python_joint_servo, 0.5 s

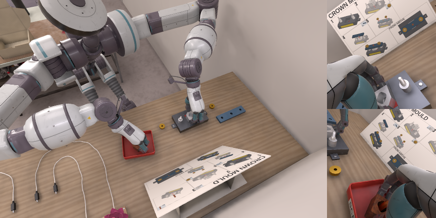R joints 140 50 -100 134 62 -71 73, 618 -72 45, 0 0 -100, 95 30 0, 39, tips 21 28 153, 34 87 154, 8 87 154. L joints -28 113 66 128 69 -60 56, 664 235 52, -1 0 -100, -98 22 1, 39, tips 22 -26 153, 34 -86 154, 9 -86 154. Torso joints 285. Base. Camera 945 -183 854, -42 34 -84, 61 79 2
right.servo_j([2.437, 0.881, -1.742, 2.340, 1.077, -1.238, 1.274])
right.gripper.move(0.039)
right.move_thumb(0.021, 0.028, 0.153)
right.move_index(0.034, 0.087, 0.154)
right.move_middle(0.008, 0.087, 0.154)
left.servo_j([-0.490, 1.968, 1.158, 2.241, 1.197, -1.055, 0.969])
left.gripper.move(0.039)
left.move_thumb(0.022, -0.026, 0.153)
left.move_index(0.034, -0.086, 0.154)
left.move_middle(0.009, -0.086, 0.154)
torso.move(0.285)
base.move(0.000, 0.000, 0.000)

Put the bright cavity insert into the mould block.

right.servo_j([2.432, 0.881, -1.743, 2.340, 1.069, -1.237, 1.276])
right.gripper.move(0.042)
right.move_thumb(0.021, 0.026, 0.153)
right.move_index(0.034, 0.088, 0.154)
right.move_middle(0.008, 0.088, 0.154)
left.servo_j([-0.491, 1.970, 1.157, 2.240, 1.198, -1.054, 0.970])
left.gripper.move(0.041)
left.move_thumb(0.022, -0.025, 0.153)
left.move_index(0.034, -0.087, 0.154)
left.move_middle(0.009, -0.087, 0.154)
